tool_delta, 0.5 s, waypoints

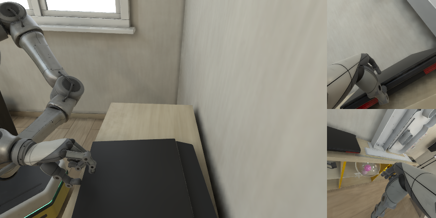R -541 251 178, 0 100 0, 71 0 -71, 104, tips 9 -10 133, 25 112 135, 7 113 135, -11 113 131. L -174 421 353, 72 69 -9, -70 71 -5, 24, tips 15 -23 122, 17 -79 123, 7 -47 80, -11 -44 71. Camera 479, 2 52 85, 100 -4 0

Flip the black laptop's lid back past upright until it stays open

R500500500500500500500 L500491500500500500501t500501500i500500500m500500500r501500500
